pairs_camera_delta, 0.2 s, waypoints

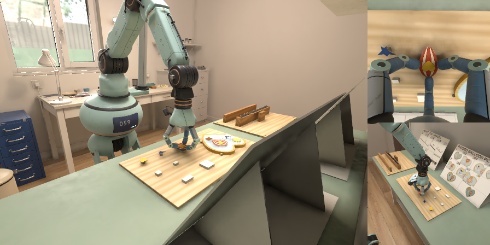R -3 89 704, -1 95 33, 96 -8 26, 36, tips 0 -26 132, 22 13 132, -23 14 132. Base. Camera 335, 1 -95 -32

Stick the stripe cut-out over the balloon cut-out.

position x=+0 y=-6 z=-2 grip=-15 thumb thumb_x=+0 thumb_y=+3 thumb_z=-1 index index_x=-1 index_y=-1 index_z=-1 middle middle_x=+3 middle_y=-2 middle_z=-1
